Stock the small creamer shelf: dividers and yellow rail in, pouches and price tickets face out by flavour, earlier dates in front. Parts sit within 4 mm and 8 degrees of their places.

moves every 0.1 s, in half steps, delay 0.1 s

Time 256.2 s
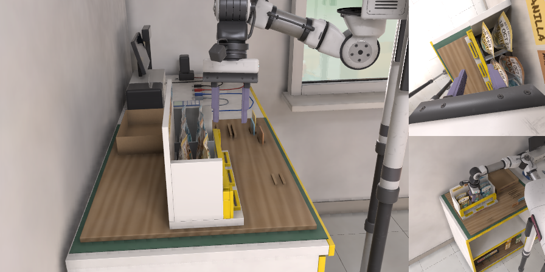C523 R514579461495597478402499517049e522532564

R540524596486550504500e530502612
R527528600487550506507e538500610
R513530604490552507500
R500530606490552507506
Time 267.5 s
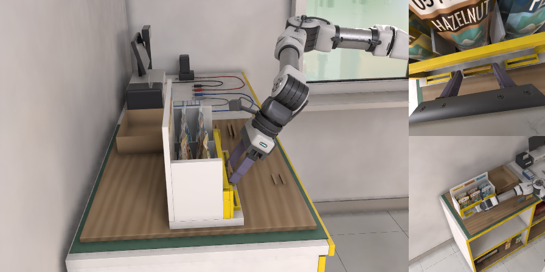C523 R513616471444583497494500600069e567552560

hold
hold
R513480500
R527462501
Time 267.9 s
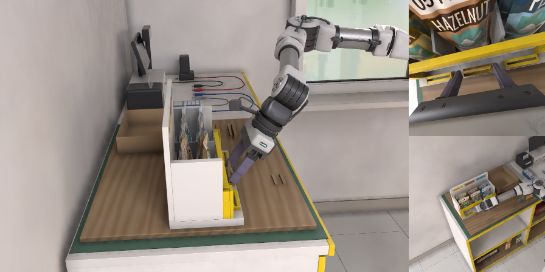C523 R513616471444583497494500600069e567552560

R535448504
R536450510
R538454533
R539462559
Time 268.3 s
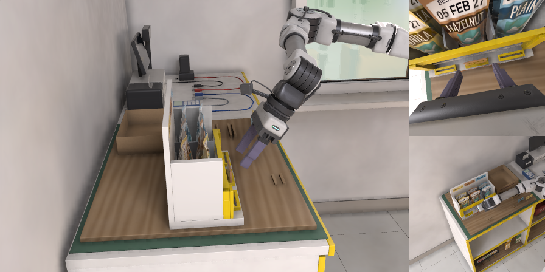C523 R521605474444583496494500600069e568545566

R539472583
R537482598499500498503e531472596
R533490604
R529494606
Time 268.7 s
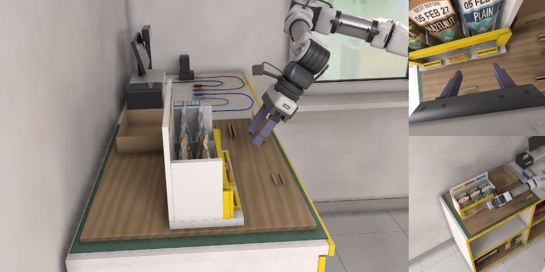C523 R528600491444583496494500600069e572541580

R527498606502500499500
R527498606
R527500606
R525502607
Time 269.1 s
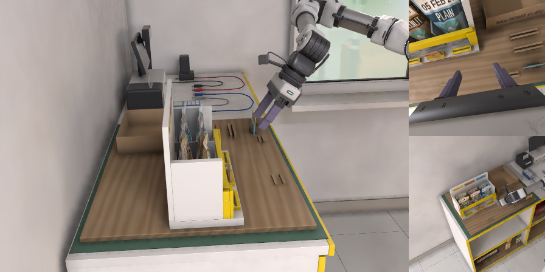C523 R534600516444583496494500600072e586538606

R523506606
R523508606499500498503
R523508606
R523508606
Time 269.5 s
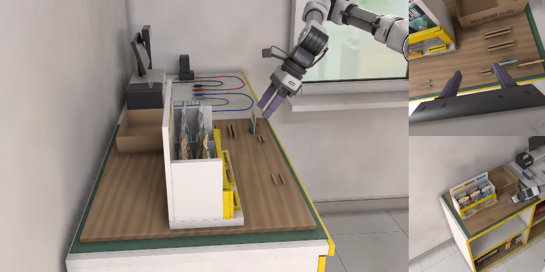C523 R538601535444583496493500600072e599539620

R521510607
R520514605e607506559
R518518604
R515522599
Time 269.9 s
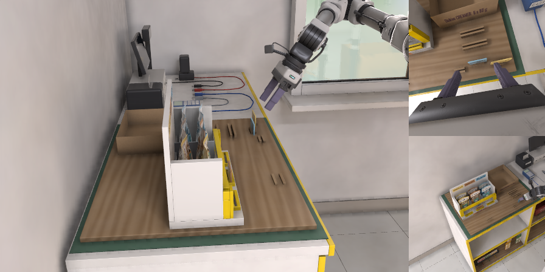C523 R542603557444583496493500600075e620541635

R508526578
R500528553
R498520525
hold
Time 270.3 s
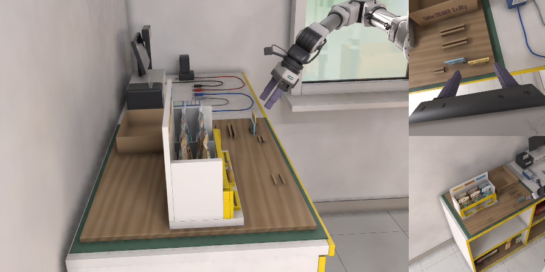C523 R543608572444583496493500600075e636545641

R500500500
hold
hold
hold
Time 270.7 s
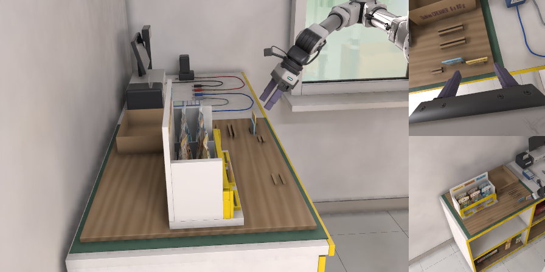C523 R543609572444583496494500600075e636546641

hold
R487520501500500500496
R476538500500500500494
R473544499
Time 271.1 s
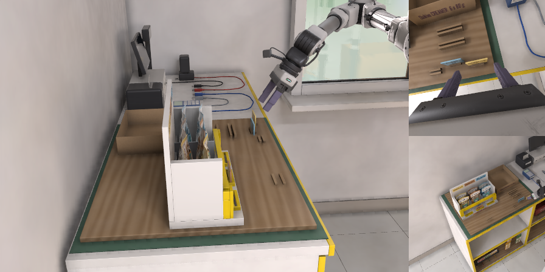C523 R542611573444583496494500600075e635547641

R475538498
R478532499
R482528499
R489516501
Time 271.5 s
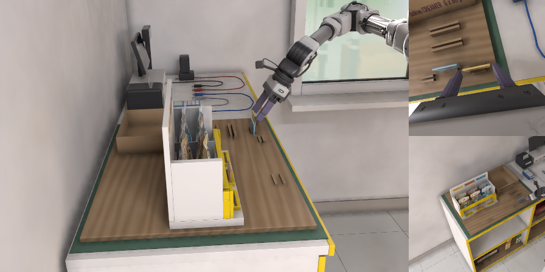C523 R536619572444583496494500600069e630552640

R498506501
hold
R500500500500500500492
hold
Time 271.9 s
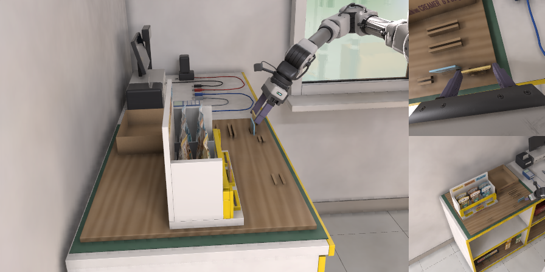C523 R536620572444583496494500600069e629554640

hold
R500500500500500500492
hold
R500500500500500500492
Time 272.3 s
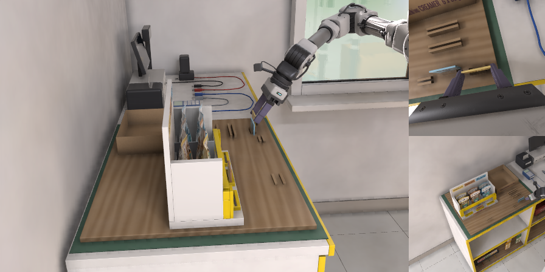C523 R536620572444583496494500600059e629554640

hold
hold
hold
hold
